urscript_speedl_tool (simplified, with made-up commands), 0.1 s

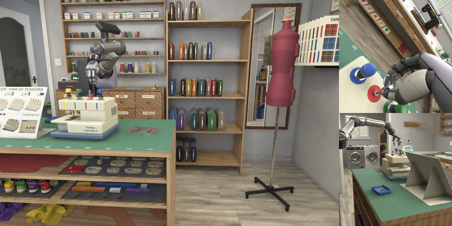R -407 87 1219, 0 100 0, -7 0 -100, 23, tips 13 22 104, 20 57 105, 5 57 105, -9 35 51. Base. Camera 388, 0 21 98, 100 0 0

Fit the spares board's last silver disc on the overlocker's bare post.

speedl(in_tool([-0.020, 0.005, 0.087, 0.02, 0.00, 0.05]), a=5)
rq_move(229)
set_thumb([0.000, 0.000, 0.000])
set_index([0.000, 0.000, 0.000])
set_middle([0.000, 0.000, 0.000])
set_ring([0.000, 0.000, 0.000])
set_base([0.000, 0.000, 0.00])
